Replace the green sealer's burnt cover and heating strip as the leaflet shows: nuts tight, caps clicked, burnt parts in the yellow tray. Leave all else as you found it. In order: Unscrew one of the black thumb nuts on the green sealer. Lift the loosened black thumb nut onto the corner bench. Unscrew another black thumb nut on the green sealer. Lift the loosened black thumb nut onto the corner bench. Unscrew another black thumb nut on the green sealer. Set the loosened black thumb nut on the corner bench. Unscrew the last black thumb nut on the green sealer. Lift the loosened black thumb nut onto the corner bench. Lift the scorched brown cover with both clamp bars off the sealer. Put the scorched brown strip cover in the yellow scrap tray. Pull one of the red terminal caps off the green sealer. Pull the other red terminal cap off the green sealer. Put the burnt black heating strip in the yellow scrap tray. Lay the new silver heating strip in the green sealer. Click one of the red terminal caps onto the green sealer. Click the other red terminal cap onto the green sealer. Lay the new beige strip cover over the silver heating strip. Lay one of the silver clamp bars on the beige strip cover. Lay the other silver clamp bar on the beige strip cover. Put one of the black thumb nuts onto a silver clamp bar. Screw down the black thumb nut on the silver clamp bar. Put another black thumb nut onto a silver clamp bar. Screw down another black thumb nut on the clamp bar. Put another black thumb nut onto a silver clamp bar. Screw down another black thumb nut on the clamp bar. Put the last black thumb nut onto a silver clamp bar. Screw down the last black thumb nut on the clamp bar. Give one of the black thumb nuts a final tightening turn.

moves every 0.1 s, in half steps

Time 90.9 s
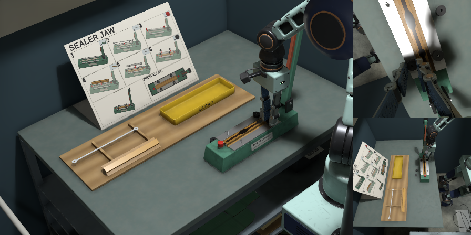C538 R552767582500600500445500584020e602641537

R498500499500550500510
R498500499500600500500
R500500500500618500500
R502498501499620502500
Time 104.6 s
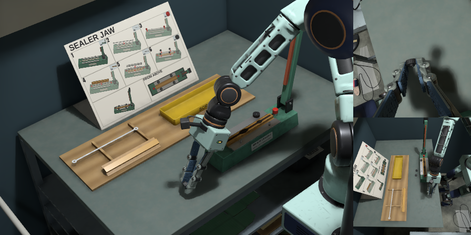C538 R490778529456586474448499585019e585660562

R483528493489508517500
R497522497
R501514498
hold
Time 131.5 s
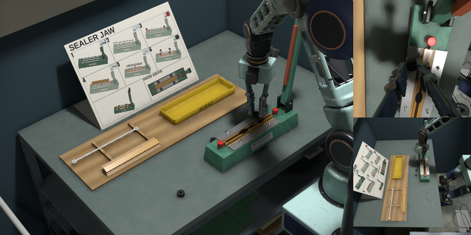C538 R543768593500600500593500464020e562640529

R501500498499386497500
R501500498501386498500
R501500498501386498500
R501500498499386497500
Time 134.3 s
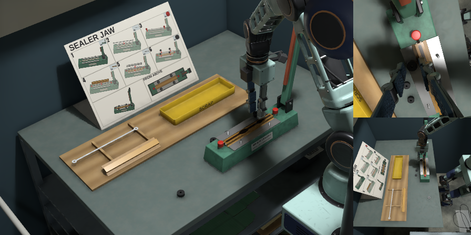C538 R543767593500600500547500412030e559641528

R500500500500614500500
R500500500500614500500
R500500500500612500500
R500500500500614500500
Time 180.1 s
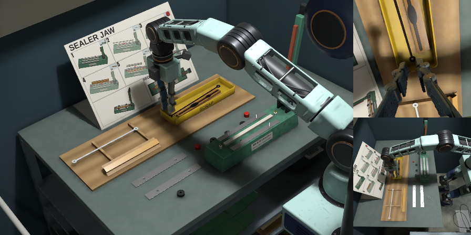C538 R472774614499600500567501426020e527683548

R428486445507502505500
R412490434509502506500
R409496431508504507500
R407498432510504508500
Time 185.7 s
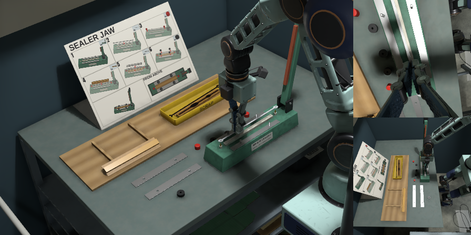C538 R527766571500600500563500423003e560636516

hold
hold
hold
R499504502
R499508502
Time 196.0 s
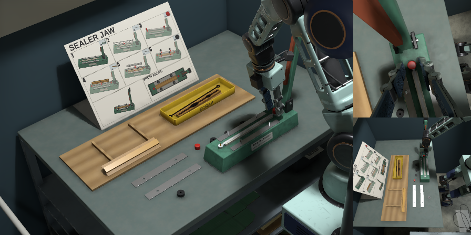C538 R557768595520597516563500422032e556639522

R496474498
R477462493499500502500
R452460485496500505500
R421470476493500508500
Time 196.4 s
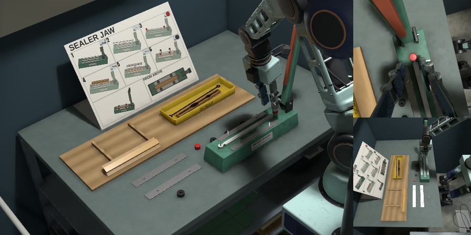C538 R552761593519597515563500422032e559637518

R398486469492500510500
R388500467492500510500
R389506466491500511500
R387508465490500513500
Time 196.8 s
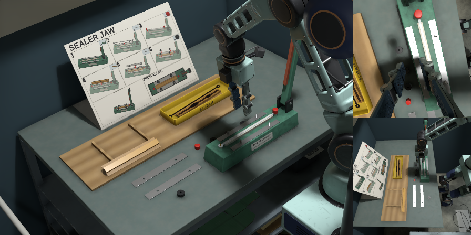C538 R529759587512599509563500422032e554639517

R388512467490500513500
R389522466491500511500
R396534469491500511500
R415550474494500510500
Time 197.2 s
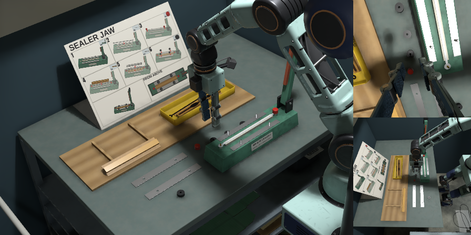C538 R505764579504600502563499422032e545644520

R440562484497500507500
R465558490498498506500
R486544497
R499522502
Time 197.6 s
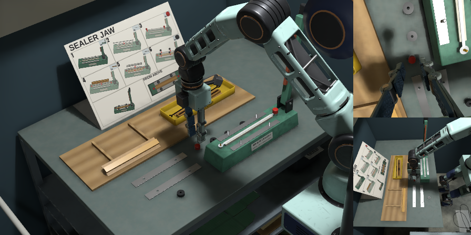C538 R496775577501600500563499423032e538650523

R502508501
hold
hold
R500518500
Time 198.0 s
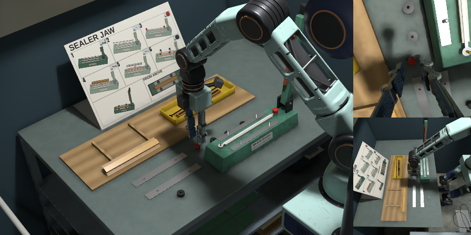C538 R496776577500600500563500422032e538650524

R500536500
R501538498
R501526498
R502514501
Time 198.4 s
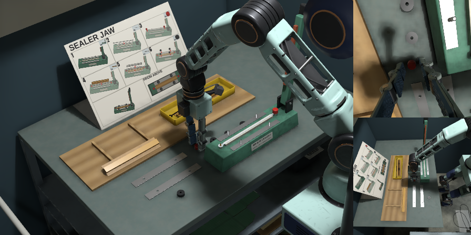C538 R496783577500600500563500422032e536653526

hold
R500500500
R498498499500502500477
hold
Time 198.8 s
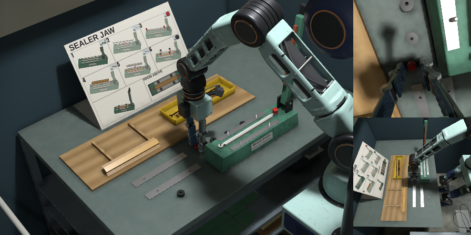C538 R496784577500600500563500422031e535654526

R500500500
hold
hold
hold
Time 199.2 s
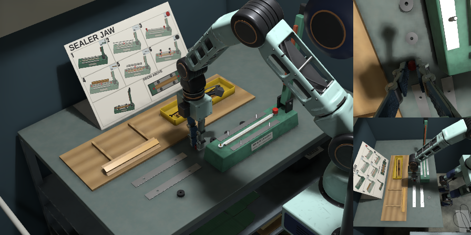C538 R497784577500600500563500422017e535654526

hold
hold
R500492500
R500482500
R501460498
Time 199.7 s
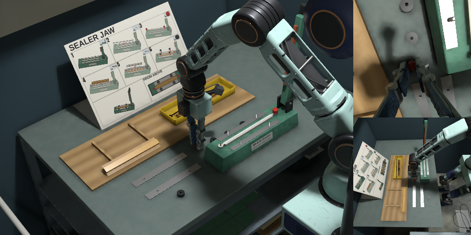C538 R497782577500600500563500422017e536653525

R503438497
R513418490
R523410481
R538422464
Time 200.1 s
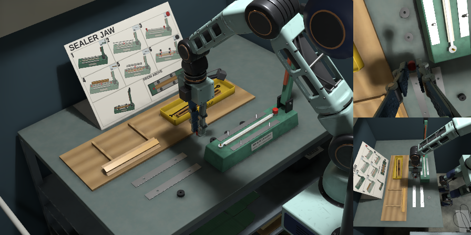C538 R498768575500600500563501422017e544644519

R553444448
R559470444
R556492447
R541508463
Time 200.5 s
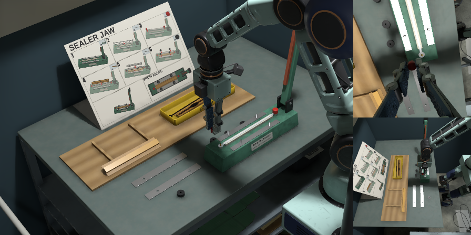C538 R511758563499600501563501422017e557635510

R524514479
R510510491
hold
hold
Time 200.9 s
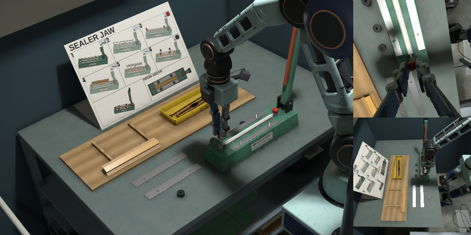C538 R514760560500600500563500422017e559634509

hold
R500502500
R500506500
R499508497
R499510497
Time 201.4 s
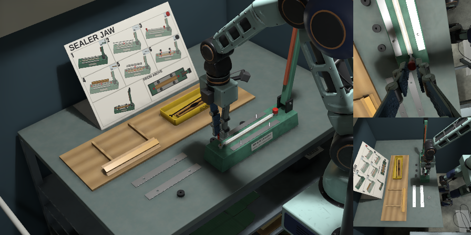C538 R514761560500600500563500422017e558635509

R499510497
R500512500
R500512500
R500510500
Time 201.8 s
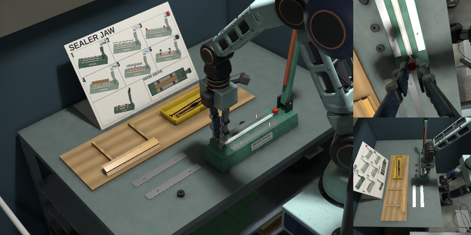C538 R514763560500600500563500422017e557635510

R500510500
R500510500
R500512500
R500510500
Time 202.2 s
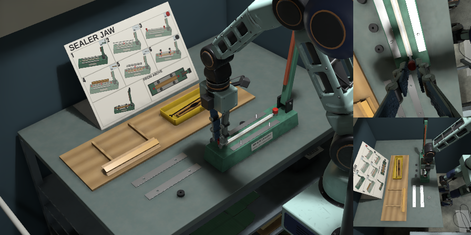C538 R514766560500600500563500422017e556636511

R500510500
R500510500
R500512500
R500510500
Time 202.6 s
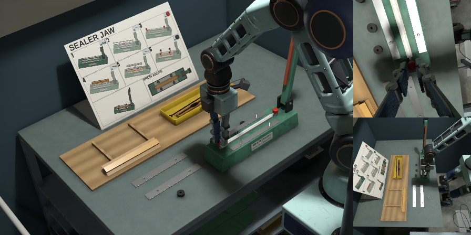C538 R514768560500600500563500422017e555637512

R500512500
R500514500
R500500500
hold
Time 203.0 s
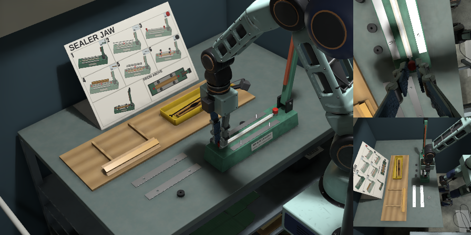C538 R514768560500600500563500422017e554637512

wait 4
R498498499
R498496499
R500492500
R500500500
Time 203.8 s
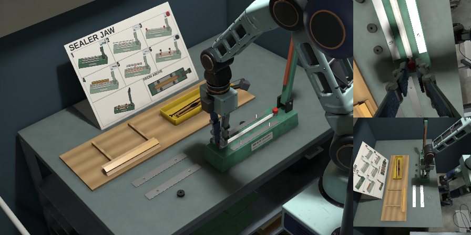C538 R514768560500600500563500422017e555637512

hold
hold
hold
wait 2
R498500499500500500515
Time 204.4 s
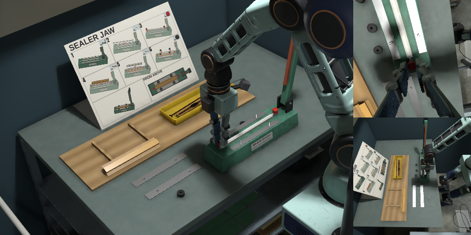C538 R514768560500600500563500422017e554637512

hold
hold
hold
hold
hold
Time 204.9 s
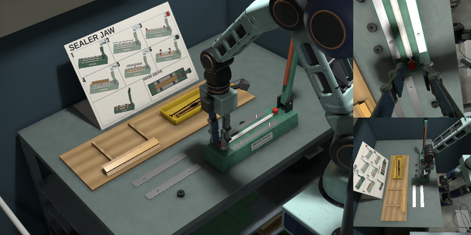C538 R514768560500600500563500422032e554637512

R502488501
R498476499500500500496
R475466498503500503500
R447464498508500507500
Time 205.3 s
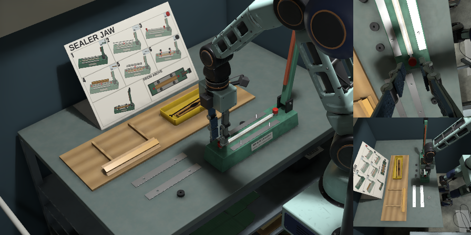C538 R512763560499600501563501422028e556636510

R418480495511500509500
R395500494515500510500
R384514494516500513500
R384518494516500515500
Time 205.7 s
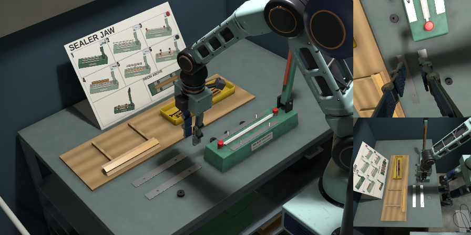C538 R491762559492599511562514423028e550638507

R386520494517500516500
R386522494518500514500
R386522494518500514500
R387522495517500516500
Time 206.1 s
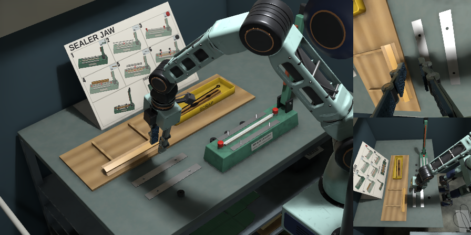C538 R466767558483596523560529425028e536646502

R396524496516500515500
R411526496514500512500
R436524498509500510500
R460520499506498507500
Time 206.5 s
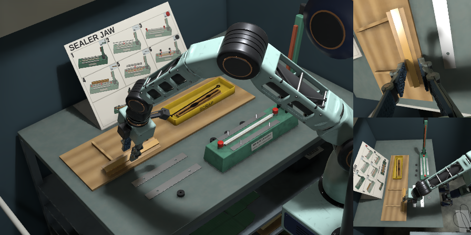C538 R448771557476592532557540428028e524656497

R482512501
hold
R502500501501500503500
R502500501
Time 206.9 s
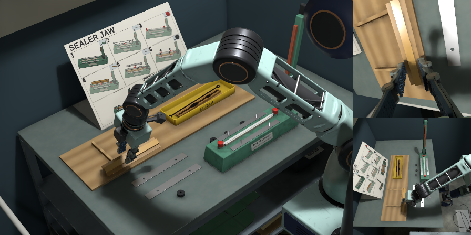C538 R444773557473590533557543429028e523657497

hold
R499502502
R496516509
R493532517
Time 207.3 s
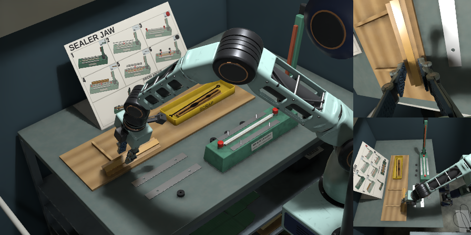C538 R444774557473590533556543430028e522658497

R491534516
R494526510
R496512505
R499504502
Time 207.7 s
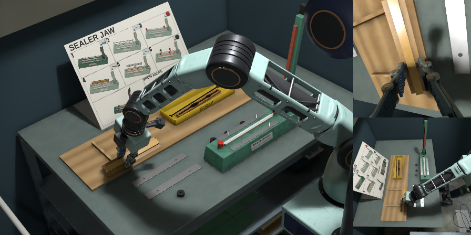C538 R443781560473590533557543429028e519662499

hold
R500500500500502500480
R500500500
R500500500500500500500
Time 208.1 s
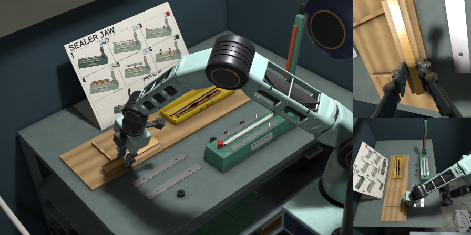C538 R443781560473590534556543429019e519662499

hold
hold
hold
hold
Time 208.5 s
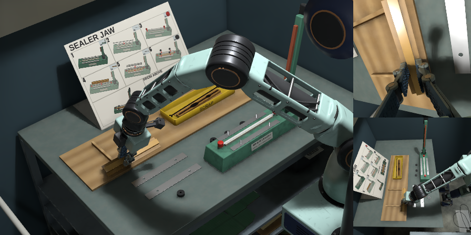C538 R443780560473590533556543429016e519662499

hold
R500490500
R504480500
R529468503497500497500
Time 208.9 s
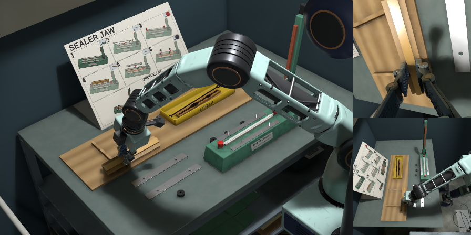C538 R443778560473590533556543429016e520661499

R559462509494500493500
R585458515490500492500
R603462518487500490500
R611464519485500490500
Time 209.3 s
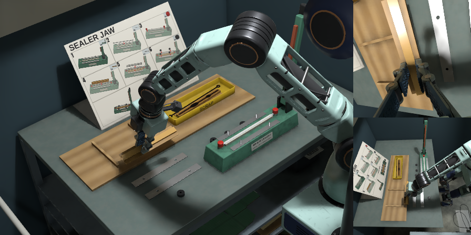C538 R460770563478593528558536427016e531650503

R611466519487500488500
R612468517487500488500
R610470517486500488500
R611468519486500488500
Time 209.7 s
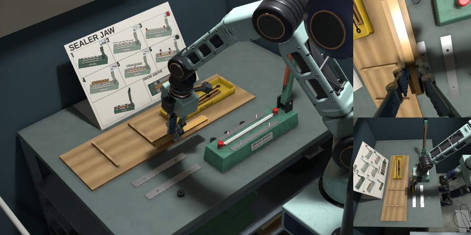C538 R484763566484597518561524424016e547640509

R611468519486500486500
R612468517488500487500
R613470520487500488500
R613476520486500488500
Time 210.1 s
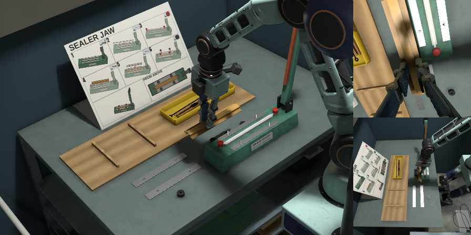C538 R508756570492599509562512423016e560634510

R611490519486500488500
R595516517489500489500
R576540514491500490500
R545548507
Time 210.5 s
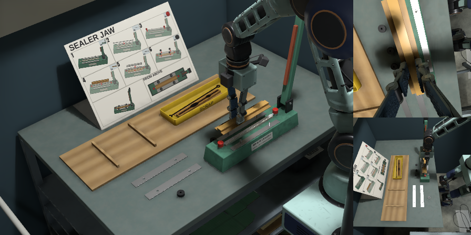C538 R529758574499600500563501422016e564634513

R516540502
R504524500
hold
R500500500
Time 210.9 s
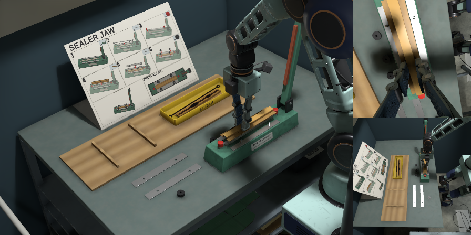C538 R531764574500600500563500422016e561635516

hold
R500500500
R500504500
R500510500
R500512500
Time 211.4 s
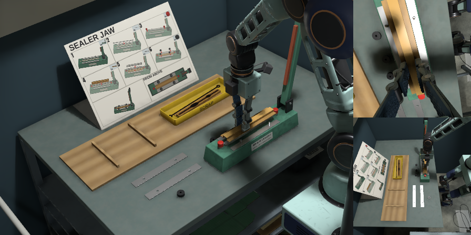C538 R531765574500600500563500422016e561635516

R500512500
R500510500
R500510500
R500512500
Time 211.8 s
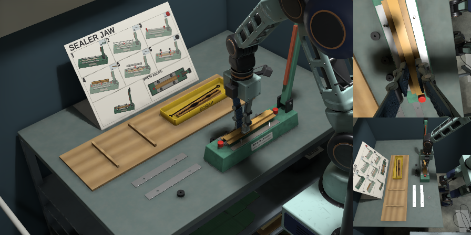C538 R531767574500600500563500422016e560636517

R500512500
R500512500
R500510500
R500510500
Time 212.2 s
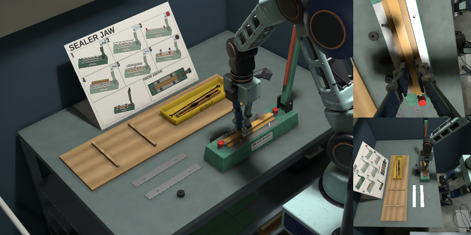C538 R531770574500600500563500422016e558637519

R500510500
hold
R500500500
hold
